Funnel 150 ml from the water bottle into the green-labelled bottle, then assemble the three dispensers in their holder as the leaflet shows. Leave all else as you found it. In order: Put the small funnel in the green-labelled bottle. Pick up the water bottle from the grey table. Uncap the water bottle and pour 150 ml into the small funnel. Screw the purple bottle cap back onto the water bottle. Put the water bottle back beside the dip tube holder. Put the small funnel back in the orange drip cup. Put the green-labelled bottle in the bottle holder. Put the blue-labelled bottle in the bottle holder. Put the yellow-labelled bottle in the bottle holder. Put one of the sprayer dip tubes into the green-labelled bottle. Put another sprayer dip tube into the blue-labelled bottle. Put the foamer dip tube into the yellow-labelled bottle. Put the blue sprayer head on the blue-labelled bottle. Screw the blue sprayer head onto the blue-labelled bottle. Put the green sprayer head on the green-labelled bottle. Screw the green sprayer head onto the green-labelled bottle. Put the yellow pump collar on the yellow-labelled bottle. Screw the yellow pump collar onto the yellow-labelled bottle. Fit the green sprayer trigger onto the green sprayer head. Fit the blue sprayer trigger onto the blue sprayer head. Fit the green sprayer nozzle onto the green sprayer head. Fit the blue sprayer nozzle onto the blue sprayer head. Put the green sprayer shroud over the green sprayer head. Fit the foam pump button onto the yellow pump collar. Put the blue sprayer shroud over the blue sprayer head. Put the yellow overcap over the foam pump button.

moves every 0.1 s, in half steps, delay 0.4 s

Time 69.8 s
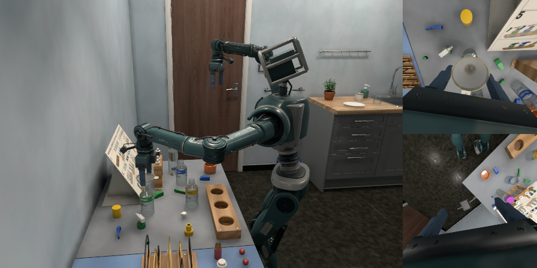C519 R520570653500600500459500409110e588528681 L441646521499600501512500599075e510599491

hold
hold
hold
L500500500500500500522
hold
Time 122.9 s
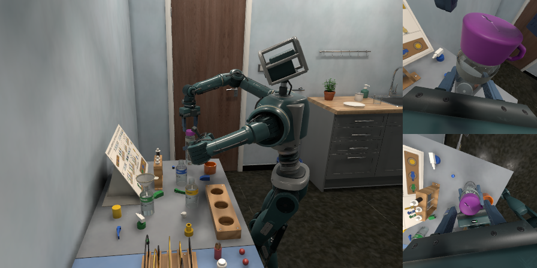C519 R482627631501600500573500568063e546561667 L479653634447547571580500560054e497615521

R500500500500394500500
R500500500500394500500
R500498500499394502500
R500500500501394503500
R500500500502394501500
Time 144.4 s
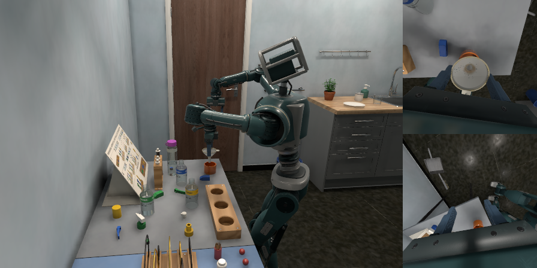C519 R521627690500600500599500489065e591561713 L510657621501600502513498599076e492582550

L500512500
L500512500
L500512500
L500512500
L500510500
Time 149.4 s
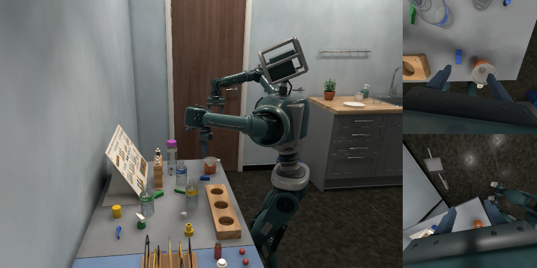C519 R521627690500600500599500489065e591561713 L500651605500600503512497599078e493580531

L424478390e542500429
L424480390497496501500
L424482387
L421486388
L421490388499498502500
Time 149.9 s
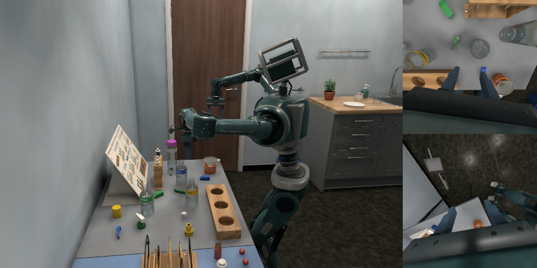C519 R521627690500600500599500489065e591561713 L481643576501600502510498599048e502581503

L420496389497496501500e518504481
L419500391e507500493
L421510399496498502500e494500506
L430522410
L450540438
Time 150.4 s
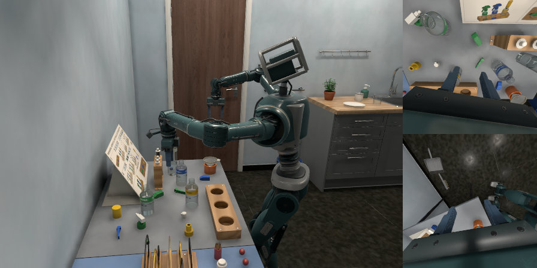C519 R521627690500600500599500489065e591561713 L461638546501600502508498600048e511584490

L471554468
L487542491
L496516499
hold
hold
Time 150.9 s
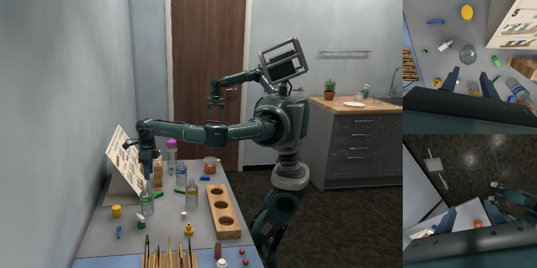C519 R521627690500600500599500489065e591561713 L443643522501600501507499600048e511585490

L497504501
L496508502500498500495
L498520503
L499530502500500500495
L500532500500500500497
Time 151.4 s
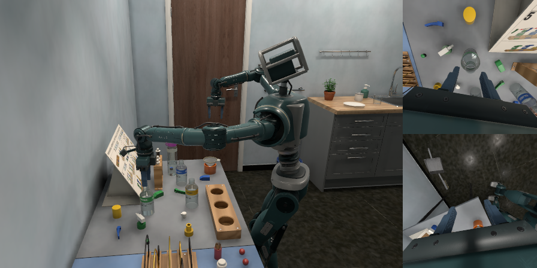C519 R521627690500600500599500489065e591561713 L441648520500600500507500600048e510587491

L500524500
L500514500
hold
hold
L500500500500500500495
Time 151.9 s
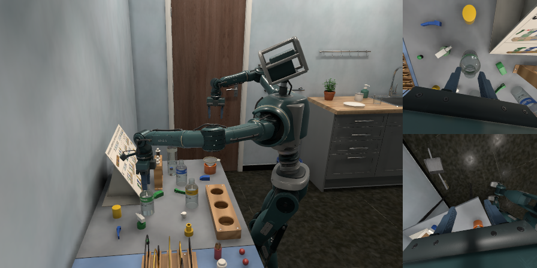C519 R521627690500600500599500489065e591561713 L440653521500600500506500600040e509588492

hold
L500500500500500500495
hold
L500500500500500500495
hold
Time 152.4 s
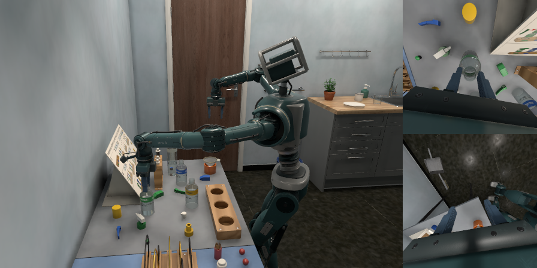C519 R521627690500600500599500489065e591561713 L440655521500600500506500600035e509589492

L500500500500500500495
hold
L500498500500500500495
L500490500
L500480500500500500504
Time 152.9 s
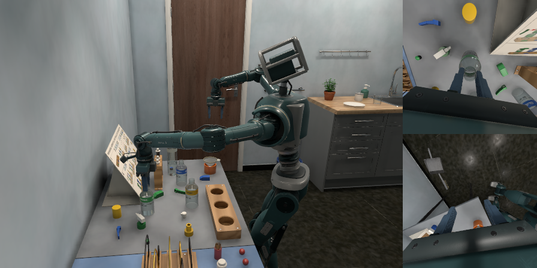C519 R521627690500600500599500489065e591561713 L440655521500600500506500600027e509589492

L500466500
L500458500
L500470500
hold
hold
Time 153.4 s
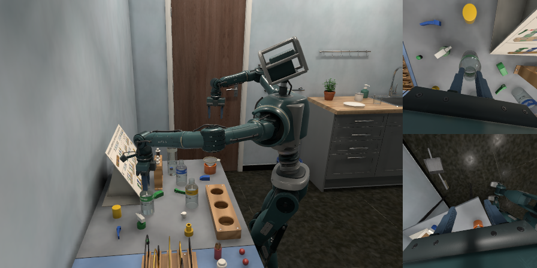C519 R521627690500600500599500489065e591561713 L440654520500600500506500600026e509589492

hold
L501462503
L499422504e503470502
L499392504
L499382502
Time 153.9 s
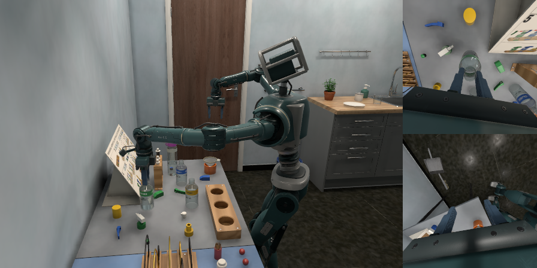C519 R521627690500600500599500489065e591561713 L440648520500600500506500600026e509587491

L500382500
L499388497
L499404497
L498424499
L499458502
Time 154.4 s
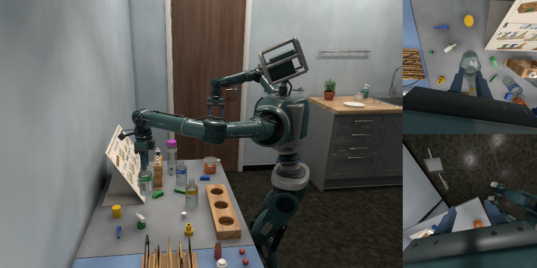C519 R521627690500600500599500489065e591561713 L440628521500600500506500600026e509581493

L499486502
hold
hold
hold
B500500505
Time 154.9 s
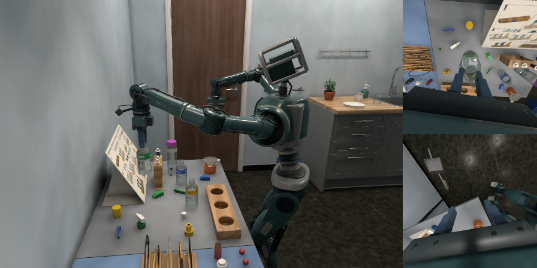C519 R521627690500600500599500489065e591561713 L440605521500600500506500600026e508574497

B499501513
L501498498 B498502523
B497503532
B496504540
B496504548
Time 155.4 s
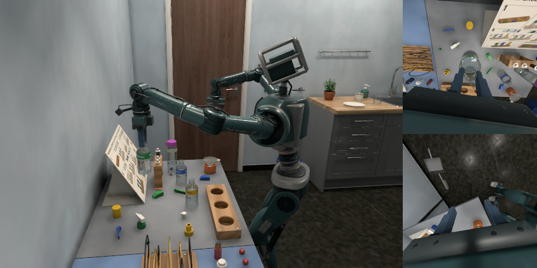C519 R520627690500600500599500489065e590561713 L441605520500600500506500600026e508574497

B495504556
B494505563
B494506569
B494506574
B493506578
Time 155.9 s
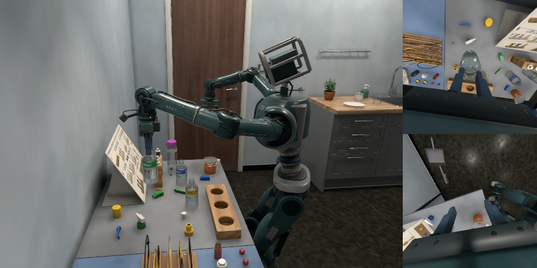C519 R509627676500600500600500502065e576561709 L452605498500600500493500600026e522574483

B493507580
B493507582
B492507583
B492506582
B493506580
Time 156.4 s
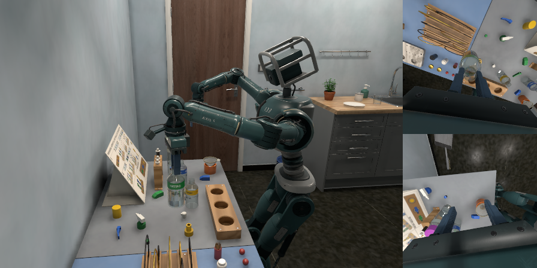C519 R492627645500600501596500527065e548561694 L482605458500600500467500594026e554574462

B493506578
B493506575
B494506570
B495505563
B495505557
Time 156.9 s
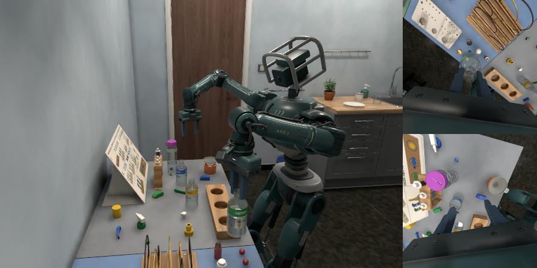C519 R483627605500600501583500555065e521561668 L530605423500600500440500580026e597574449

B496504550
B496504542
B497503533
B498502524
B499501514
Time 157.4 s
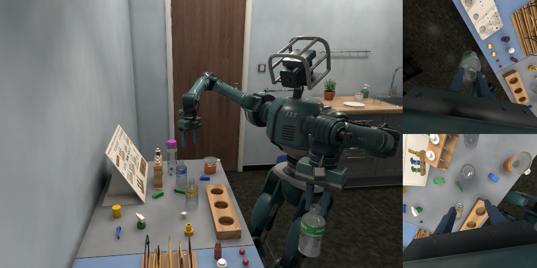C519 R485627571500600501567500574065e506561641 L576605407500600500422500563026e634574448

hold
hold
L497500508
L482510541
L466522580500502500500
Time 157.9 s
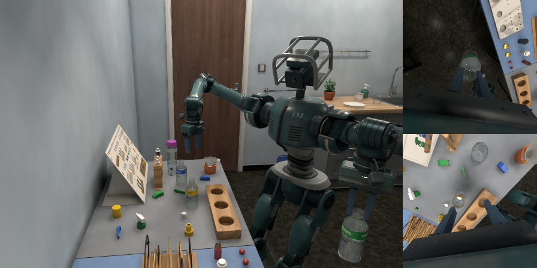C519 R489627556500600501558500581065e502561628 L598605403500600500416500554026e651574451

L457530608
L454532620502502501500e521510502
L451532624502502501500e509502501
L450530623502504501500e496498499
L447528623
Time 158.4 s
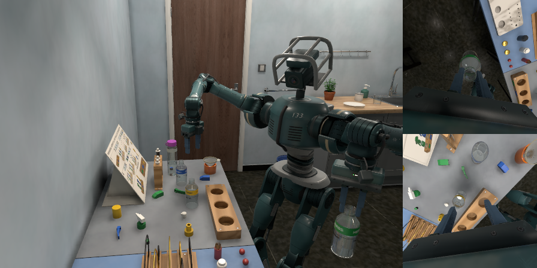C519 R489627556500600500558500581065e502561628 L594608411500600500416500554026e654575451

L444528621503502499500
L439526620503504499500
L433524619502504501500e432482498
L423522612502504501500e411476503
L413518603502504501500e395478510
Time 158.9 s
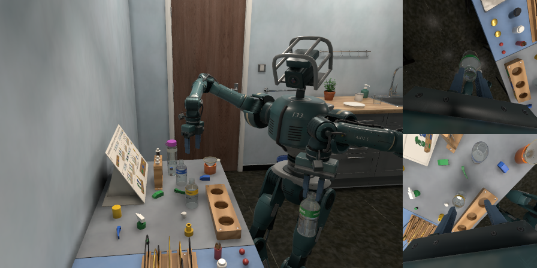C519 R489627556500600500558500581065e502561628 L581616443500600499417500556026e655576451

L398516588500504500500e382482518
L386516573500504500500e375486530
L379520559502504501500e374498538
L379526549501504503500e378508546
L386536545499504502500e389516551
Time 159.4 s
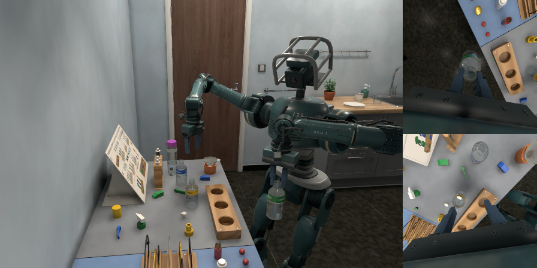C519 R489627556500600500558500581065e502561628 L563623473500600500419500559026e634572451

L404548540499504502500e407524549
L435558529
L467558517
L487538506
hold
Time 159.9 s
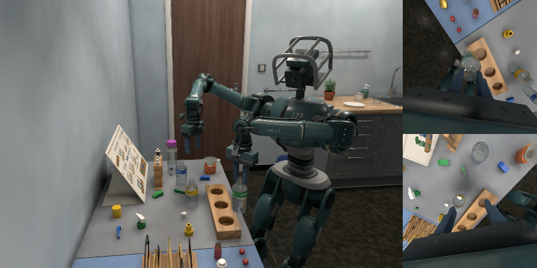C519 R488627556500600500558500581065e502561628 L533630489501600500421501561026e602572461

hold
L500498500
L502500501
L505502503
L509504508
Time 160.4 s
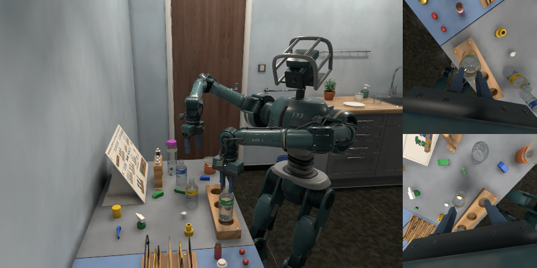C519 R488627556500600500558500581065e502561628 L523641493500600500422500562026e593578466

L507506507
L503508502
L500514500
L500520500
L500528500
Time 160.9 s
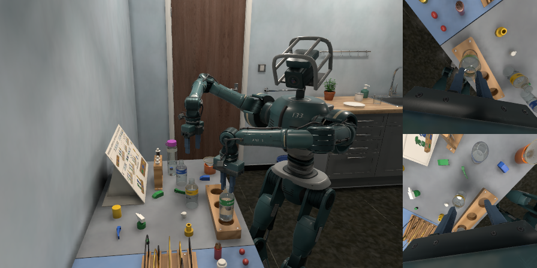C519 R488627556500600500558500581065e502561628 L524641494500600500422500562026e594578466

L500532500
L500532500
L499528502
L500522500e496504502
L500516500
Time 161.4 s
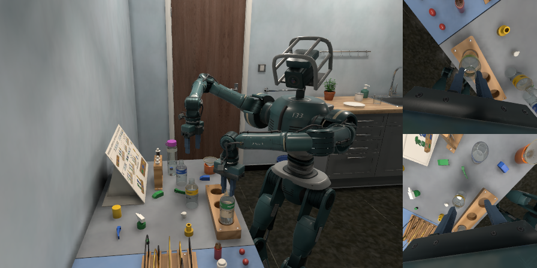C519 R488627556500600500558500581065e502561628 L525646494500600500422500562026e594581465

L500510500
L502506501
hold
hold
hold
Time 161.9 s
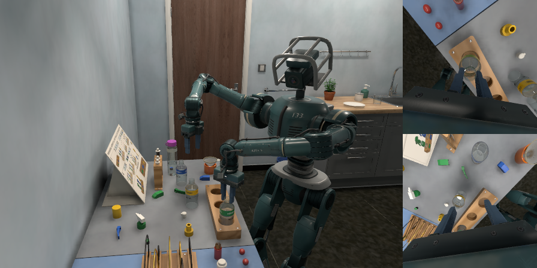C519 R488627556500600500558500581065e502561628 L525653494500600500422500562026e593584465

L500504500500500500518
hold
hold
hold
R491508518500500500483 L500484500
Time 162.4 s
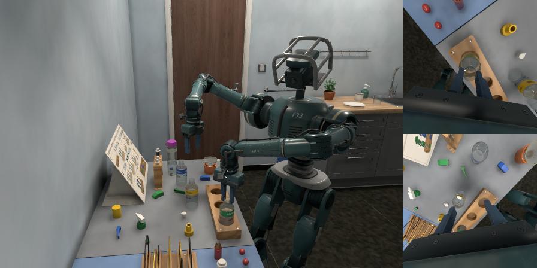C519 R488627556500600500558500581065e502561628 L525654494500600500422500562026e593584465

R474522550 L500458500
R460534582e499546574 L508438491
R451540602500498500500e505558587 L525432476
R450548604500496500500e510564586 L550438454
R454556594500496500500e513566574 L571450432
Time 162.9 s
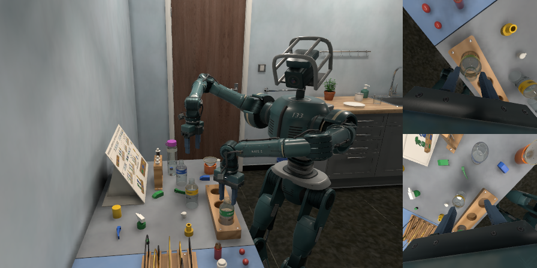C519 R488628557500600501558500581061e502561629 L525653494500600500422500562044e593584465

R464562572500496500500e513550552 L585460419
R478564543 L590466418
R491550518 L588468422
R497524505 L583470426e592494477
L572474435e581490487
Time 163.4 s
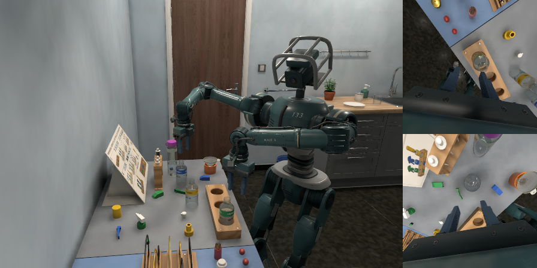C519 R476639581500600500556500583048e504576650 L534637485499600500422500562044e605576459

L559478448e563498492
L540484464
L518492483
hold
hold
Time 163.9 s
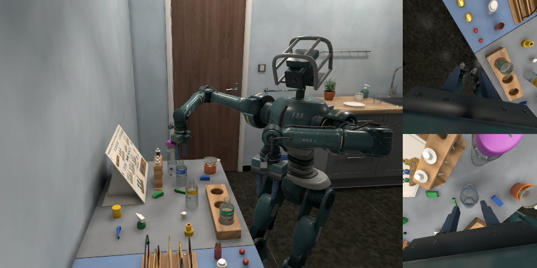C519 R473649587500600500555500583048e505581654 L557629465499600500422499562044e631574451

hold
hold
R499500497
hold
hold
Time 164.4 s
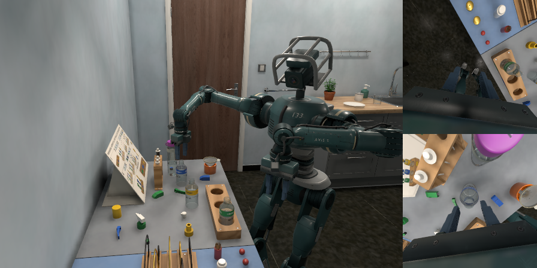C519 R473649587500600500555500583048e505581654 L562627461500600500422500562044e637575450

hold
R500504500
R499510497502500501495
R499522497
R500532500500500500495e495520497
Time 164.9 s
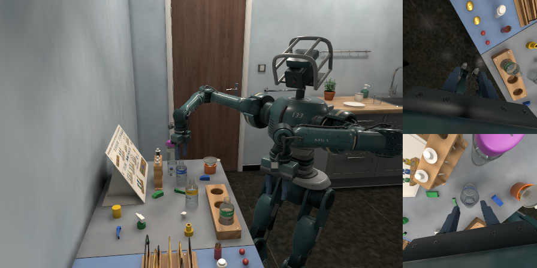C519 R473649587500600500555500583048e505581653 L562627460500600500422500562044e636575450

R502532501498500499497
R499526502
R500512500
hold
hold
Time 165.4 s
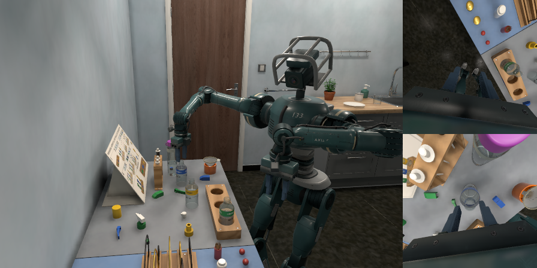C519 R473653586500600501555500583042e504582652 L562627460500600500422500562044e636575450

R500500500500500500495
hold
R500500500500500500495
hold
R500500500500500500495
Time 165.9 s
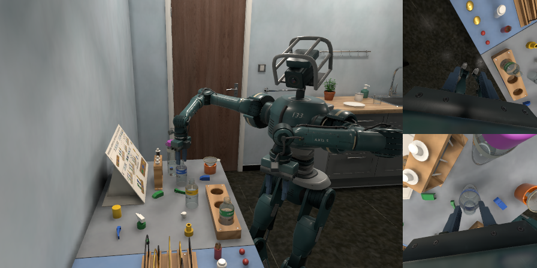C519 R473657587500600500555500583040e504584653 L562627461500600500422500562044e636575450

hold
R500500500500500500495
hold
R500498500500500500495
R500490500500500500504
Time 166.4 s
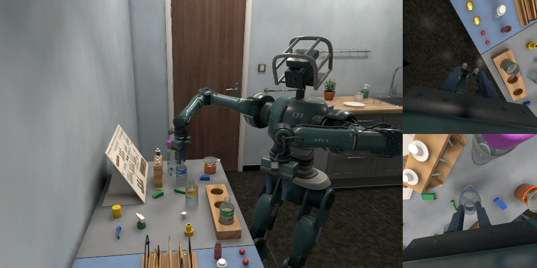C519 R473657587500600500556500583027e504584653 L562627461500600500422500562044e636575450

R500480500
R500468500
R500460500
R500472500
hold
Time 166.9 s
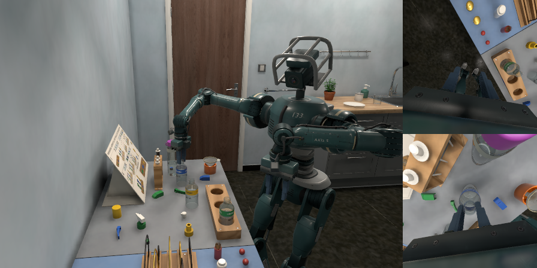C519 R473656587500600500556500583026e504584653 L562627460500600500422500562044e636575450

hold
hold
hold
R528490466
R555478431
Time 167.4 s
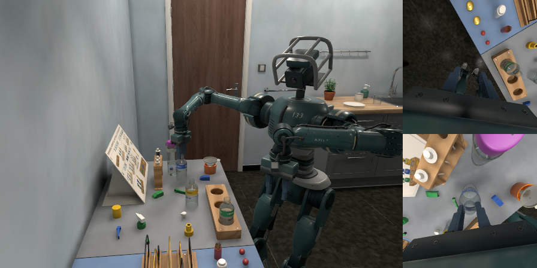C519 R473649587500600500555500583026e504582654 L562627460500600500422500562044e636575450

R574468410
R582464406e480460429
R587460404500502500500
R587458404500504500500
R590460404498504499500
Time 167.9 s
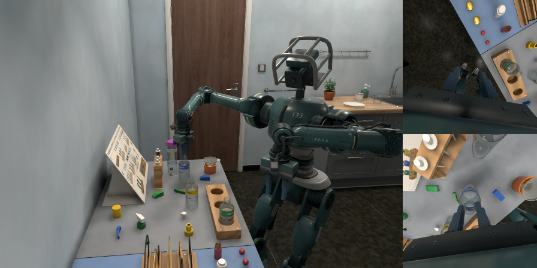C519 R479647580500600500556500583026e502581649 L562627461500600500422500562044e636575450

R590464404498504499500
R586476399501506498500e505464388
R580488394501506498500e513470379
R566504393498504499500
R554520401498504499500
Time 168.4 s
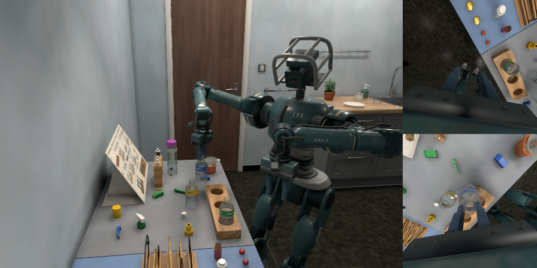C519 R501637554499600501557500582026e498570628 L562627460500600500422500562044e636575450

R532540430498504499500
R514552461
R503538485
hold
hold
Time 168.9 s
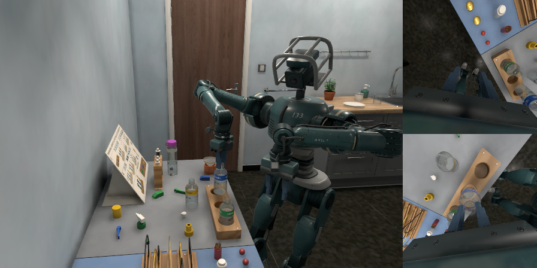C519 R520635527500600502561499579026e502565597 L562627460500600500422500562044e636575450

hold
hold
R499500502
hold
R499500502
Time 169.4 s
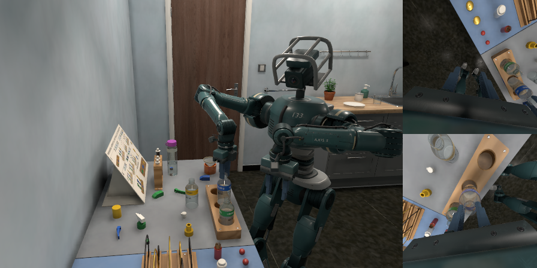C519 R522642522500600501562500578026e502569591 L562627461500600500422500562044e636575450

hold
hold
hold
R491504506
R485506512
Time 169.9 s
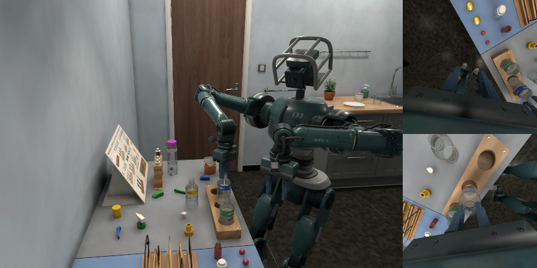C519 R522642522500600501562500579026e502569591 L562627460500600500422500562044e636575450

R489508509
R496510502
R500514500
R500518500
R500526500
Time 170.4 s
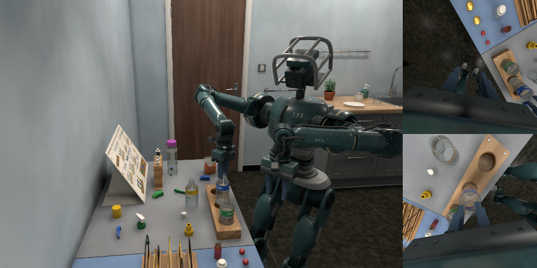C519 R521643523500600501562500578026e501569593 L562627460500600500422500562044e636575450

R500532500
R500532500
R500530500
R500524500
R500518500
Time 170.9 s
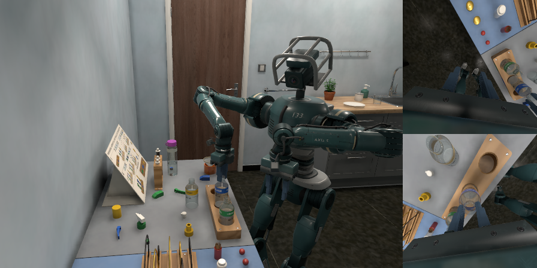C519 R520647524500600501562500579026e501571592 L562627461500600500422500562044e636575450

R500512500
R500506500
hold
R500504500
hold
